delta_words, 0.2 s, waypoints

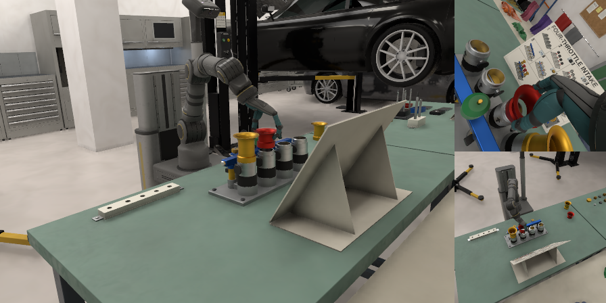R 107 250 1037, 0 100 1, 91 1 -41, 59, tips 13 1 105, 17 80 107, 4 66 105. Base. Camera 419, -1 28 96, 100 4 0

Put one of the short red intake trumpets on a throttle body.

R right 1 down 8 tipaway 1 close 17t501536496i500477501m500486497 B500500500
